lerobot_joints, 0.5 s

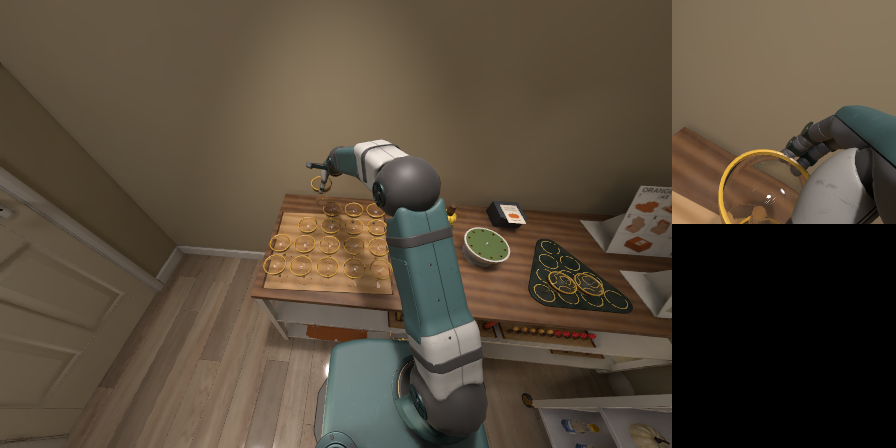R joints -23 41 80 17 29, 701 303 275, 0 31 -95, 100 0 0, 73, tips 15 3 125, 21 92 125, 3 90 125. Torso joints 671. Base. Camera 16 181 858, 63 6 -77, 10 -100 0
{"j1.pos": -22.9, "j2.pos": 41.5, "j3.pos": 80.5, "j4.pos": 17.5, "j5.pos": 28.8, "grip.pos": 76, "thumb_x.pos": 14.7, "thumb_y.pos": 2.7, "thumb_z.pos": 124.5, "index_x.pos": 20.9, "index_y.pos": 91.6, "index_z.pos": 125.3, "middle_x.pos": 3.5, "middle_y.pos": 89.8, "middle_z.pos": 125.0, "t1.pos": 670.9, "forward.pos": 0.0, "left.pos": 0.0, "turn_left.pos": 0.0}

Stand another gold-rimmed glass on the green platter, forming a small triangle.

{"j1.pos": -12.1, "j2.pos": 40.8, "j3.pos": 82.2, "j4.pos": 16.6, "j5.pos": 28.3, "grip.pos": 60, "thumb_x.pos": 15.3, "thumb_y.pos": 21.7, "thumb_z.pos": 124.1, "index_x.pos": 20.3, "index_y.pos": 78.1, "index_z.pos": 125.5, "middle_x.pos": 3.8, "middle_y.pos": 84.1, "middle_z.pos": 124.4, "t1.pos": 670.9, "forward.pos": 0.0, "left.pos": 0.0, "turn_left.pos": 0.0}
